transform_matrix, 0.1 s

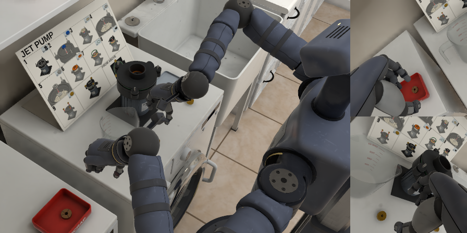R 477 37 150, 0 0 -100, 96 -27 0, 40, tips 15 9 124, 15 84 125, 6 44 74, -9 40 65, -21 39 59. L 462 321 216, 0 0 -100, -100 0 0, 25, tips 14 -19 125, 15 -74 125, 7 -43 74, -10 -40 66, -22 -39 60. Base. Camera 118 760 1059, 26 -61 -75, -87 -49 11
right matrix: 0.273 0.962 -0.001 0.477 0.962 -0.273 0.002 0.037 0.002 -0.001 -1.000 0.150; gripper: 0.040; thumb: 0.015 0.009 0.124; index: 0.015 0.084 0.125; middle: 0.006 0.044 0.074; ring: -0.009 0.040 0.065; little: -0.021 0.039 0.059
left matrix: 0.000 -1.000 0.001 0.462 -1.000 0.000 -0.003 0.321 0.003 -0.001 -1.000 0.216; gripper: 0.025; thumb: 0.014 -0.019 0.125; index: 0.015 -0.074 0.125; middle: 0.007 -0.043 0.074; ring: -0.010 -0.040 0.066; little: -0.022 -0.039 0.060
base: 0.000 0.000 0.000

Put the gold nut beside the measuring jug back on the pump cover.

right matrix: 0.266 0.964 0.001 0.476 0.964 -0.266 0.002 0.038 0.002 0.000 -1.000 0.096
left matrix: 0.000 -1.000 0.002 0.462 -1.000 0.000 -0.003 0.322 0.003 -0.002 -1.000 0.216; gripper: 0.026; thumb: 0.015 -0.019 0.125; ring: -0.010 -0.041 0.066; little: -0.021 -0.039 0.060
